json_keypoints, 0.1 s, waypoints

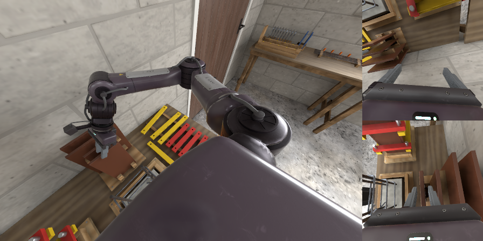R 473 2 278, 0 50 -87, 100 0 0, 28. L 543 286 434, 24 -9 -97, 34 94 0, 110. Base. Camera 103 -56 752, 38 -46 -80, -77 -64 0
{"right": {"points": [473.7, -57.8, 382.1, 449.2, 2.3, 278.4, 497.5, 2.5, 278.3]}, "left": {"points": [514.3, 296.4, 550.3, 565.3, 347.0, 434.3, 520.9, 224.8, 434.4]}, "base": [0.0, 0.0, 0.000]}

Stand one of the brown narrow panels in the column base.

{"right": {"points": [473.1, -58.1, 360.5, 449.0, 2.0, 256.7, 497.3, 1.6, 256.4]}, "left": {"points": [514.4, 295.4, 550.4, 566.2, 346.2, 434.8, 520.3, 224.6, 433.9]}, "base": [-0.3, 0.1, 0.001]}
